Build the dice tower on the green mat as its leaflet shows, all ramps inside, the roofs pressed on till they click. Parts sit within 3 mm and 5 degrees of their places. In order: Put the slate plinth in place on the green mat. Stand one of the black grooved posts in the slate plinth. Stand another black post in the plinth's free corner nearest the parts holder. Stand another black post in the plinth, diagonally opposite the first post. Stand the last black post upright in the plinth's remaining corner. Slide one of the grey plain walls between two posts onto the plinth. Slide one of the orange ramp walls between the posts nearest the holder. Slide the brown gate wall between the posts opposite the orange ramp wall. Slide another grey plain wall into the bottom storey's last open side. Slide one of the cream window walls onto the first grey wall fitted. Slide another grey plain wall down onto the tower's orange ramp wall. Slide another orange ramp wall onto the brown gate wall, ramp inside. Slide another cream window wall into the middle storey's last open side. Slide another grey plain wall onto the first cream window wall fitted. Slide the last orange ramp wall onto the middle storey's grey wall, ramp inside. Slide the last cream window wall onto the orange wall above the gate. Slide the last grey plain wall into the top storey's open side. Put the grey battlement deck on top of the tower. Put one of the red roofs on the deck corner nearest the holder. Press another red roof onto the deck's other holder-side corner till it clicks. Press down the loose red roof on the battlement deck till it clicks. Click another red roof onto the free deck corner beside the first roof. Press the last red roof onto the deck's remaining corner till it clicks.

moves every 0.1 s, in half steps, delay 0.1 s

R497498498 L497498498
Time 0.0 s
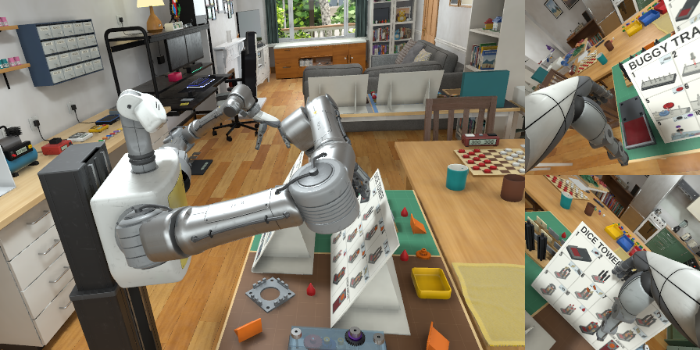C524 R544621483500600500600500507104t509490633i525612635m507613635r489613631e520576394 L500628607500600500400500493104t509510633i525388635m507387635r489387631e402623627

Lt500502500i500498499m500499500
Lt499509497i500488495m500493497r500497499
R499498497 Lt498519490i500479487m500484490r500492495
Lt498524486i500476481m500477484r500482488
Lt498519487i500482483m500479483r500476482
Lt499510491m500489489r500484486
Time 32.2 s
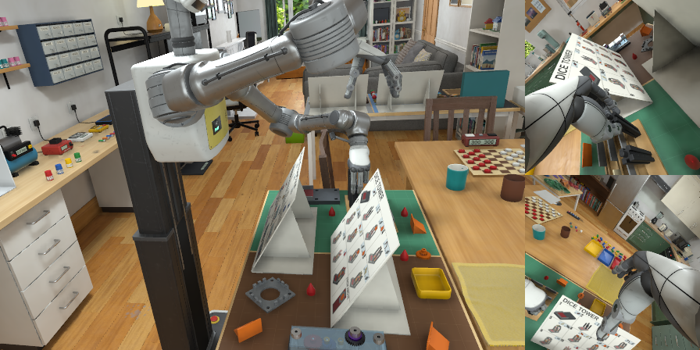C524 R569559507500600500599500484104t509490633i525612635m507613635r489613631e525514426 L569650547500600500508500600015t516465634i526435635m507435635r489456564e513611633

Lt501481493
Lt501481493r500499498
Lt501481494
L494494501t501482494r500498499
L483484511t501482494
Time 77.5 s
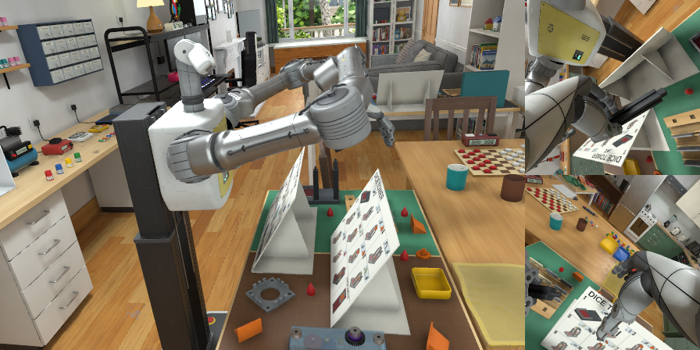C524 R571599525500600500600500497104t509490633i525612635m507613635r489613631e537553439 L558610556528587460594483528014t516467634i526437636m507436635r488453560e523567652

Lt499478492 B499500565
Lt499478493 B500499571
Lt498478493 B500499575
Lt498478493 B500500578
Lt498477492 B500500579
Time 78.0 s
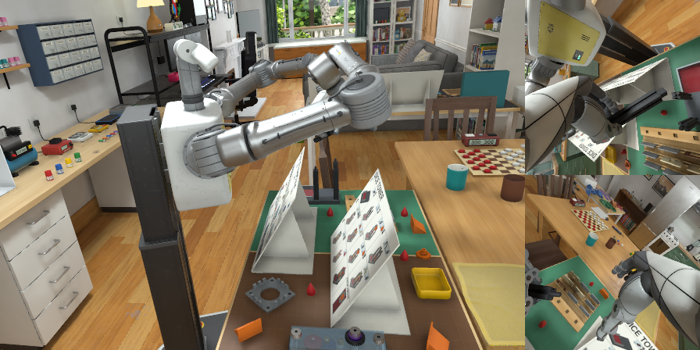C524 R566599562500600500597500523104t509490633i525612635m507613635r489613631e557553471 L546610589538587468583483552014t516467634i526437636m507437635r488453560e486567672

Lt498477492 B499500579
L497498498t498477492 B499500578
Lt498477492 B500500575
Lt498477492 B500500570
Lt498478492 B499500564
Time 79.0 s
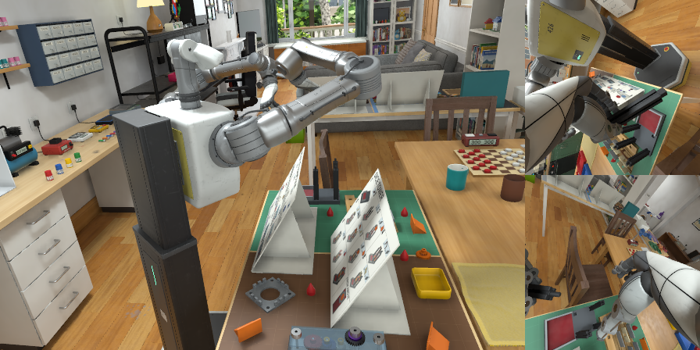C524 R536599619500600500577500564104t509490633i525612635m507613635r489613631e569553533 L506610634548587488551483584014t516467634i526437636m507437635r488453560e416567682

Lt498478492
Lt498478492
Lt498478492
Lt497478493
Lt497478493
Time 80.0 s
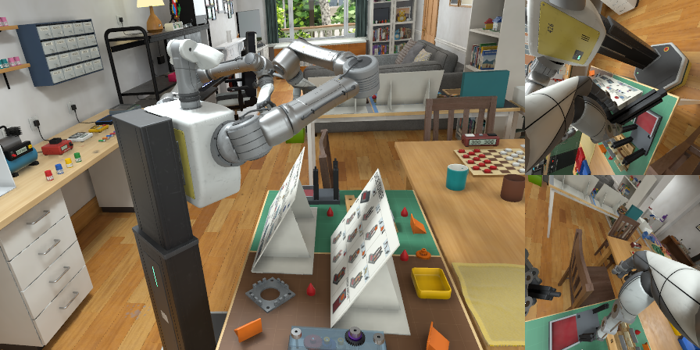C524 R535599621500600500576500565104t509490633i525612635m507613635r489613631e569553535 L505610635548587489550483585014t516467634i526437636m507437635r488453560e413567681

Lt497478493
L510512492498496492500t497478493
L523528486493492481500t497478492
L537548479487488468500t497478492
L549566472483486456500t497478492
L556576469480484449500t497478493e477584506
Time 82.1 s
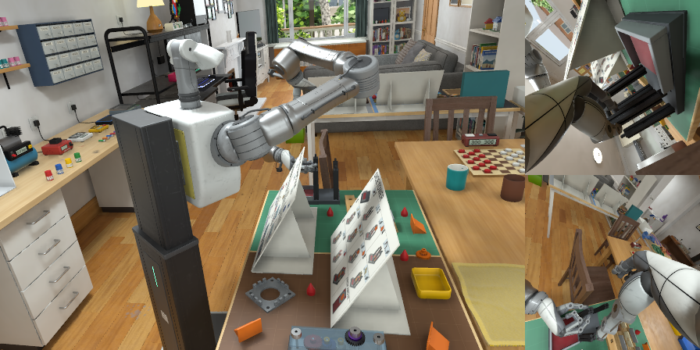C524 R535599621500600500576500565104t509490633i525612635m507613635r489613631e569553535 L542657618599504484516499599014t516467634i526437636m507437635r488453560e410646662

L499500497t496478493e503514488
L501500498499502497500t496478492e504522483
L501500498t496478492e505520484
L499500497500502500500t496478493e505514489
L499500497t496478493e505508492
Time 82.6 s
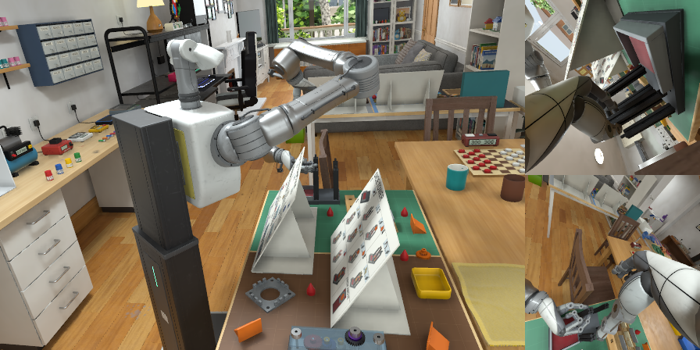C524 R535599621500600500576500565104t509490633i525612635m507613635r489613631e569553535 L542658618598503483517499599014t516467634i526437636m507437635r488453560e410649659

L499500497498502499500t495478493e506506494
Lt495478493e507504497
L501500498t495478492
L501500498500502500500t495478492
L499502497t495478492
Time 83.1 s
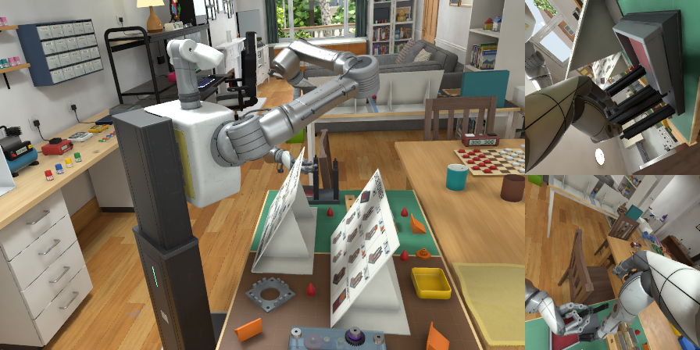C524 R535599621500600500576500565104t509490633i525612635m507613635r489613631e569553535 L542658618598502481519500598014t516467634i526437636m507437635r488453560e411650659

L499504497498502499500t495478493
L499508497t495478493
L499512497t495478493
L499510497t495478493
Lt495478492
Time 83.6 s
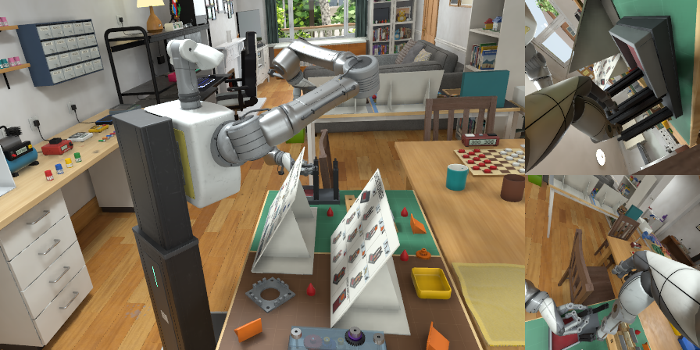C524 R535599621500600500576500565104t509490633i525612635m507613635r489613631e569553535 L542661618598502481519501598014t516467634i526437636m507437635r488453560e411652657

Lt495478492
Lt495478493
Lt495478493
L499502497t495478493
L499506497t495478493e505510489
L499506497t495478492e504518483
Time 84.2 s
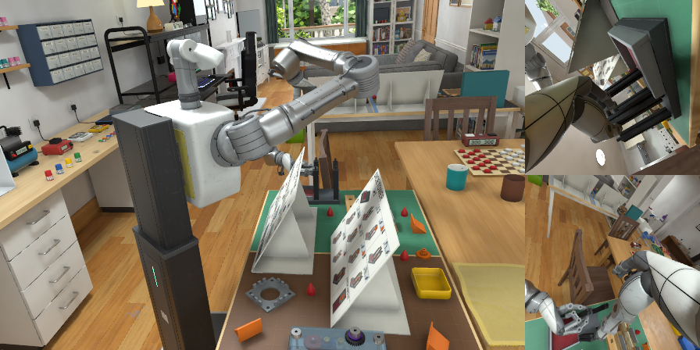C524 R535599621500600500576500565104t509490633i525612635m507613635r489613631e569553535 L542661618598502480519501598014t516467634i526437636m507437635r488453560e411653656

L498506499t495478492e505518482
Lt494478492e505512489
L499500497t495482494i499510496m500507497
L499500497t498492498i499504499m500503499
Lt500500501i500499500m499500500
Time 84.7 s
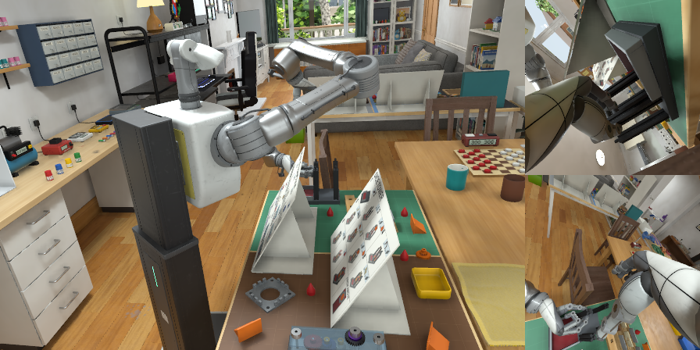C524 R535599621500600500576500565104t509490633i525612635m507613635r489613631e569553535 L542663618598502480520501598014t516467634i526437636m507437635r488453560e411656654

Lt500501500m500499500
Li500499500m500499500
Lt500500499i500499500m500499500
Lt500501500i500498500m500498500
Lt499505500i500493500m500493500r500501502
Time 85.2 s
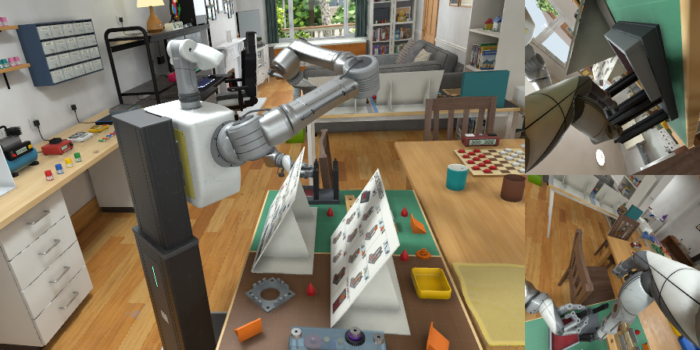C524 R535599621500600500576500565104t509490633i525612635m507613635r489613631e569553535 L542663618598502481519501598019t515470634i526435636m507434636r488453560e411656654

Lt499507500i500490500m500491500r501502506
Lt499504500m500493500r501503507
Lt500500499r500502507
Lt500498500r500501505
Lt500499500
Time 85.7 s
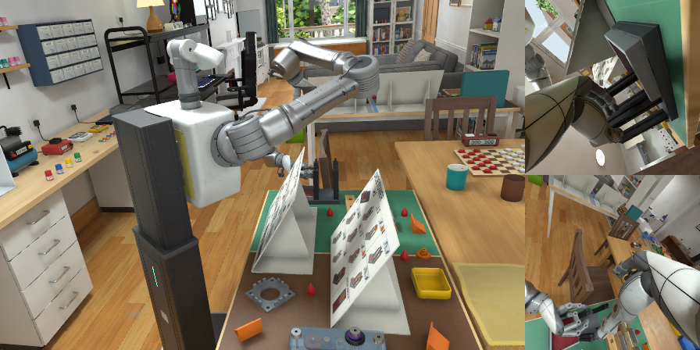C524 R535599621500600500576500565104t509490633i525612635m507613635r489613631e569553535 L542663618598502481519501598033t514474634i526425636m507425636r489457570e411656654

L498476499
L498448499t500499500i500503500m500502500r500500501
L496422502504500505500t501495500i500507500m500505500
L489404510508502510500t501492500i500507500m500505500e503426562
L474404529515504524500t501495500i500507499m500506500e495382585
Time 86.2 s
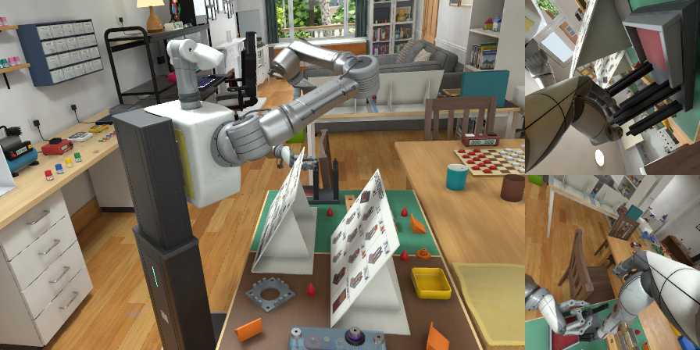C524 R535599621500600500576500565104t509490633i525612635m507613635r489613631e569553535 L541648619598506480520499598023t515469634i526431636m507429636r489457571e411646662

L458414549524504540500t501496500m500506500e492346593
L449428560529508547500t500501500m500501500e495342578
L447444563532512550500t500493498i499504499m500502498r500500499e506360554
L450462563531514551500t500498500i500501500m500501500r500500499e519384534
L453478562530514553500t500497500m500502500e529402521
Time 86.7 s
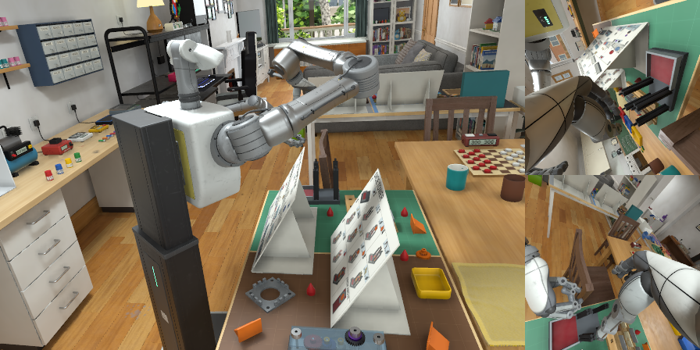C524 R535599621500600500576500565104t509490633i525612635m507613635r489613631e569553535 L528633635584550481531484594011t516463633i525437635m507435635r489457571e409608680

L454488563527516553500t500491497i499503499m500506498r500500498e542418513
L454492563527518553500t500500501i500499500m500500501r500500501e551430507
L456492560524520551500i500498501m500498501
L459494552519520548500t499505502
L469496537514514538500
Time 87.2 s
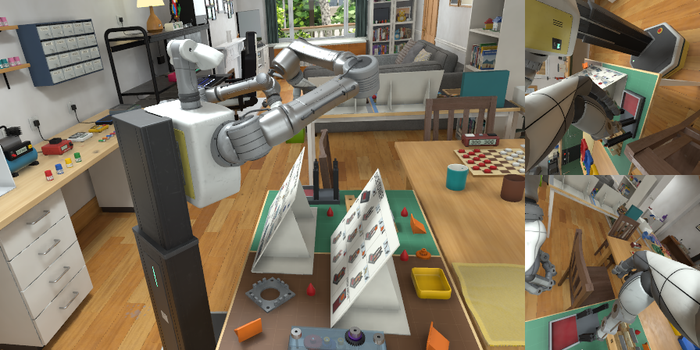C524 R535599621500600500576500565104t509490633i525612635m507613635r489613631e569553535 L514632653550585485553483583012t516463635i526435636m507435635r489457571e419590682

L483498522511510524500
L493500507506506513500
hold
L498500496
hold
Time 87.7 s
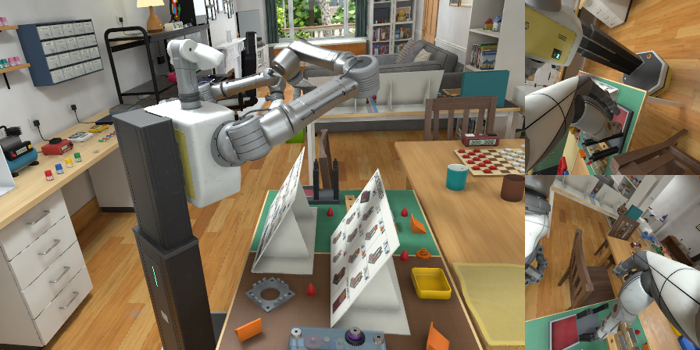C524 R535599621500600500576500565104t509490633i525612635m507613635r489613631e569553535 L511632656540591488559485580013t516464635i526435636m507435635r489457571e424587682

hold
L499498497
B500500499
B500500492
B500500482
B500501471
B500501461
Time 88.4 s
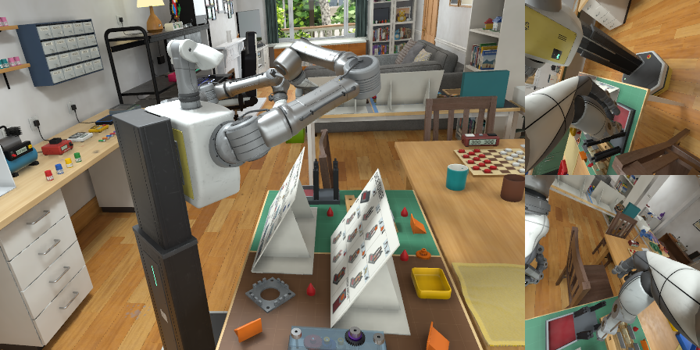C524 R539599615500600500579500561104t509490633i525612635m507613635r489613631e569553528 L517632652539591485563486577013t516464635i526435636m507435635r489457571e431588682

B500500452
B500500444
B500501436
B500501430
B499501425
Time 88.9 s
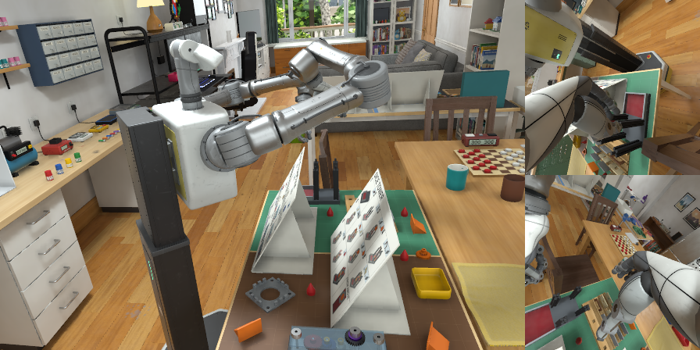C524 R556599589500600500591500542104t509490633i525612635m507613635r489613631e565553498 L542632630535591477578486561013t516464635i526435636m507435635r489457571e465588678

B499501422
B500501420
B500501420
B500501422
B500501425
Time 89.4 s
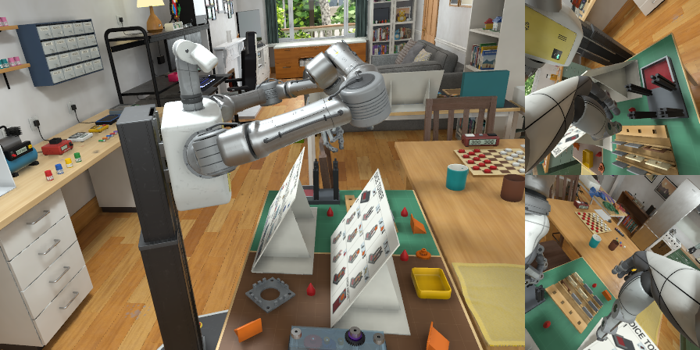C524 R568599550500600500599500514104t509490633i525612635m507613635r489613631e550553460 L567632593526591468592486535013t516464635i526435636m507435635r489457571e507588661

B500501429
B500501435
B500501442
B500501451
B500500460
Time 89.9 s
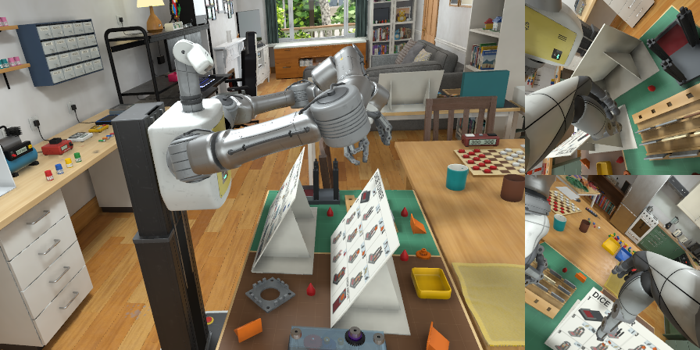C524 R569599517500600500600500491104t509490633i525612635m507613635r489613631e531553434 L578632559518591463598486513013t516464635i526435636m507435635r489457571e536588640

B500500469
B500500480
B500500491
hold
hold
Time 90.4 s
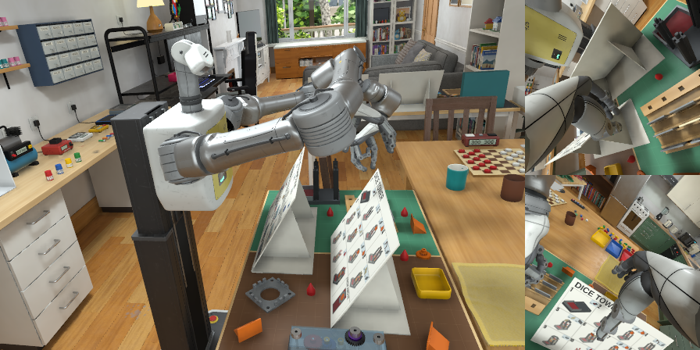C524 R568599508500600500599500484104t509490633i525612635m507613635r489613631e524553427 L580632549516591462599486506013t516464635i526435636m507435635r489457571e543587633

hold
hold
hold
L501518510508504503500
L504542524517508506500
L510566535527512510500
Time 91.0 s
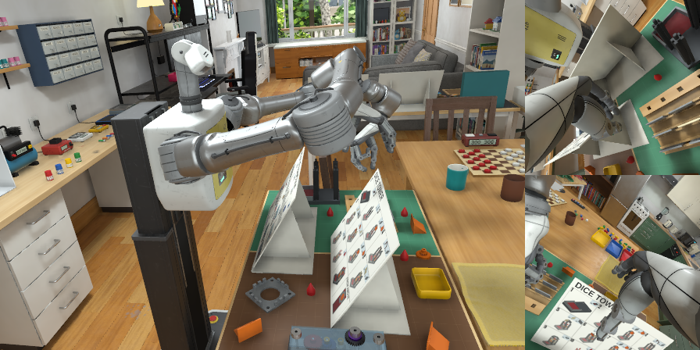C524 R568599508500600500599500484104t509490633i525612635m507613635r489613631e524553427 L580635552514593465599487504013t516464635i526435636m507435635r489457571e544589631

L514582545532516513500e522522455
L513592549535518516500e531500441
L513594549537518517500e532480432
L514586545532516516500e530492429
L509576537526514512500e525500433
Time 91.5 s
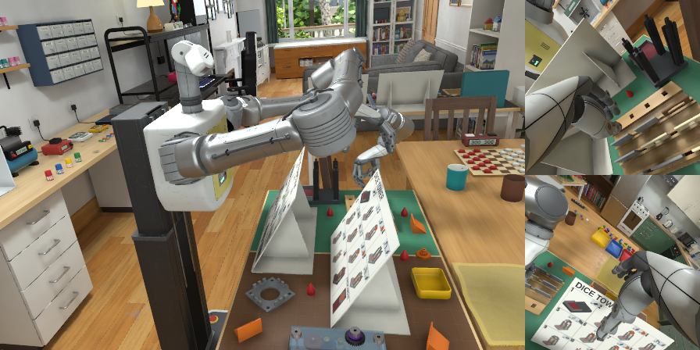C524 R568599508500600500599500484104t509490633i525612635m507613635r489613631e524553427 L584659565496600492599503487013t516464635i526435636m507435635r489457571e550589617

L503562521516508505500e516516453
L500540507e509516472
L497520501
hold
hold
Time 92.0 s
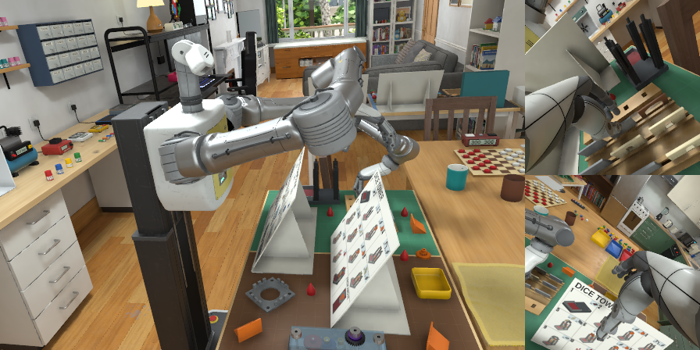C524 R568599508500600500599500484104t509490633i525612635m507613635r489613631e524553427 L585671570491600501598509483013t516464635i526435636m507435635r489457571e552592612

hold
hold
hold
L497510501500502500500
L497520501
L497528498
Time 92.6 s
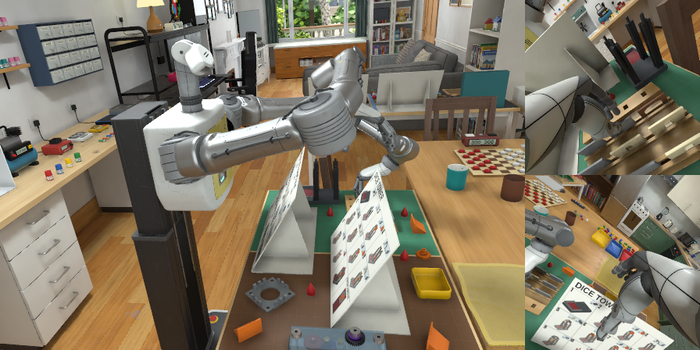C524 R568599508500600500599500484104t509490633i525612635m507613635r489613631e524553427 L585673570491600502598509482013t516464635i526435636m507435635r489457571e552593611

L497528498
L498516499
hold
hold
L496498500t501497500i500503500m500502500
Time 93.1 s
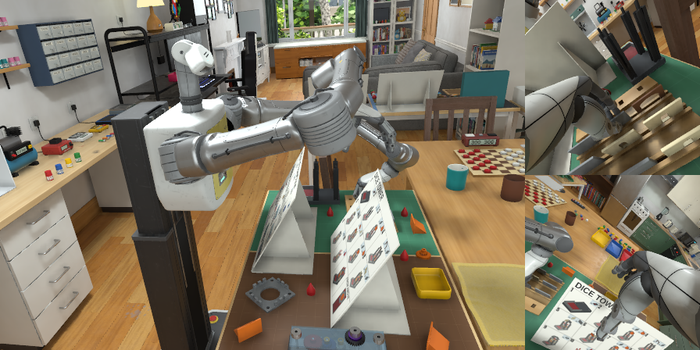C524 R568599508500600500599500484104t509490633i525612635m507613635r489613631e524553427 L585678570491600502598509482013t516464635i526435636m507435635r489457571e552596610

Lt501493500i500506500m500505500
Li500506500m500505500
Lt501494500i500506500m500505500
L498496499t500499500i500502500m500505500
L498488499t500497499i499503499m500501499
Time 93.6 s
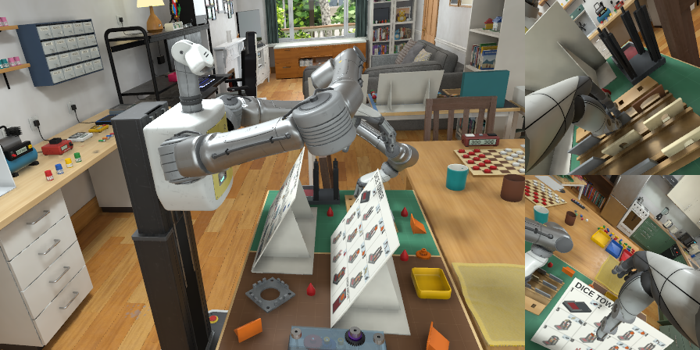C524 R568599508500600500599500484104t509490633i525612635m507613635r489613631e524553427 L584678570491600502598509482002t517458635i526441637m507441636r489457571e552596610

L498480499t501491497i499505498m500502498r500500498
L497476501t502486495i499507497m499504497r500500497
L497478501t502485495r500500497
Lt501486495i498507497m499506497r500500497
Lt501487495r500500497
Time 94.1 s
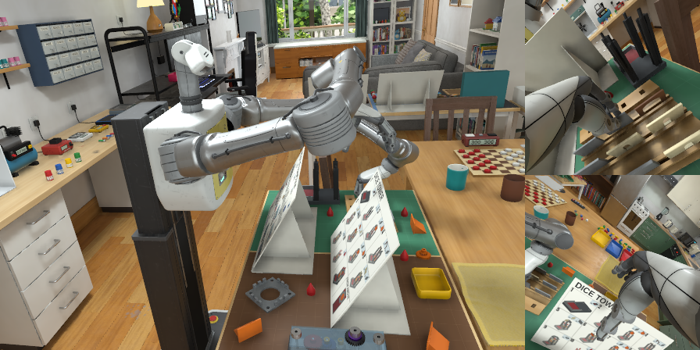C524 R568599508500600500599500484104t509490633i525612635m507613635r489613631e524553427 L585673570492600502598509482000t517457635i526442636m506441635r489457568e552593612

L497498498t501487495r500500497
Lt501487495r500500497
L496494500t501487496m500505498r500499497
L494474506501496498500t501487496r500499497
L490448512501488498500t501487496e496468521
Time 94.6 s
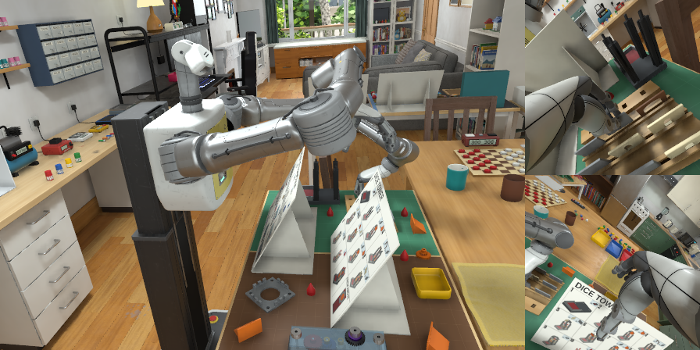C524 R568599508500600500599500484104t509490633i525612635m507613635r489613631e524553427 L584673570491600502598509483000t517457634i526442636m506441635r489456563e552592613

L479420525501474498500t501487495r500499498e486448548
L472402536501464498500t501487495e473438568
L467394543500458500500t501487495r500499499e463436576
L467390548500456500500t501487495r500499499e457434574
L465394546500454500500t501487495
